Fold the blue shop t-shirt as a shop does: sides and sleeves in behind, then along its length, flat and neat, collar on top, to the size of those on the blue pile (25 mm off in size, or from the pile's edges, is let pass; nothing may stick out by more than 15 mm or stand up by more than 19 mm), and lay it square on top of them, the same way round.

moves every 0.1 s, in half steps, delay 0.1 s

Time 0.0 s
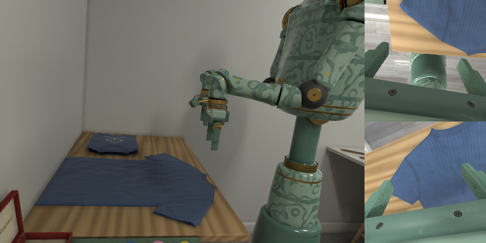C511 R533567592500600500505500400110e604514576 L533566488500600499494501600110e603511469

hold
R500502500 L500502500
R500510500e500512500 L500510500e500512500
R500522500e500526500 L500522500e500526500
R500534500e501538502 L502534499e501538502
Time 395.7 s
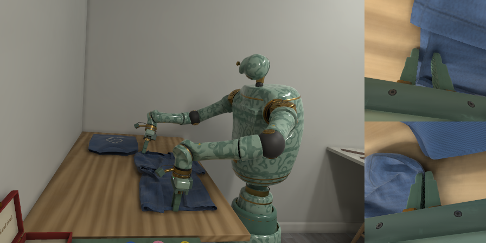C511 R457627631484589458482539590003e527580694 L508630488492600499480499598016e579555472

L503504494500500500495
L502504492
L502504492499500498497
L502504492
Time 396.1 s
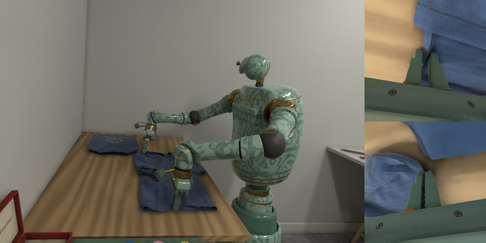C511 R457627631484589458482539590003e527580694 L508630487492600499480499598008e580555472

L501504495498500501495
L503504494
hold
hold
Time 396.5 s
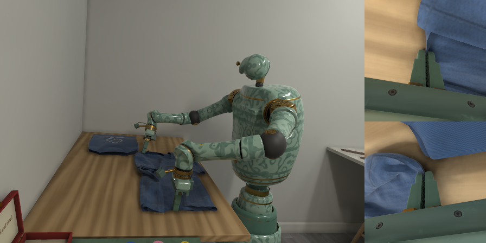C511 R457627631484589458482539590003e527580694 L508630486492600499480500598002e580555472

L501504497
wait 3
L502498496499500498500
L501492495
L500492496
hold
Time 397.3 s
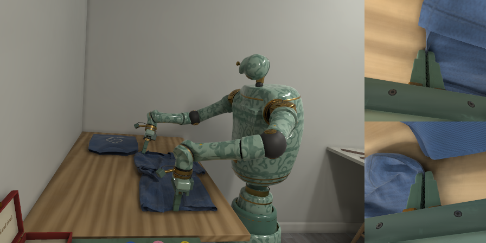C511 R457627631484589458482539590003e527580694 L508630486492600499480500598002e580555472

hold
hold
hold
L502498496
L503498494
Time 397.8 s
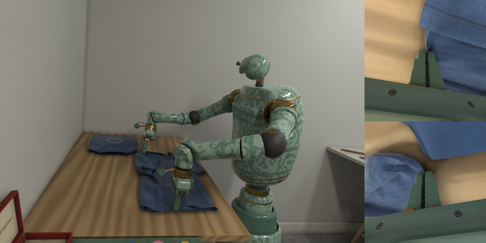C511 R457627631484589458482539590003e527580694 L508629485492600498480500598002e580555472

L504500491
L505500488
L504498486
L505498488
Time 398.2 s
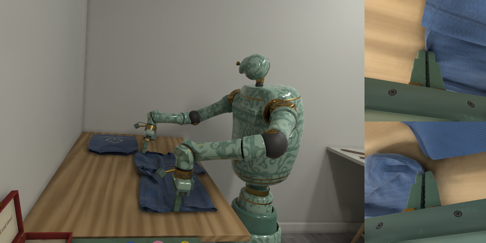C511 R457627631484589458482539590003e527580694 L509629484492600499480500598002e581554471

L505498488
L503498489
L503500489
L505500488498502501500
